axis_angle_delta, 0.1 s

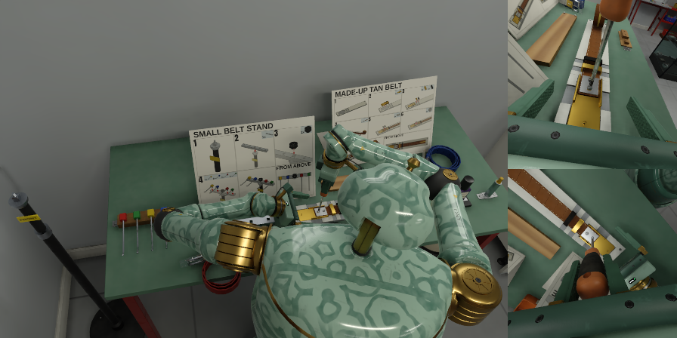R 428 51 184, 0 -1 -100, -98 22 0, 33. L 413 84 42, 35 -84 -42, -92 -38 0, 110. Base. Camera -340 147 1188, 61 11 -79, 21 -98 3

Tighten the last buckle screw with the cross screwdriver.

right position: 0.1 -0.1 0.1; rotation: 0.00 0.00 1.00 26.6; gripper: 0.0
left position: 0.0 0.0 0.0
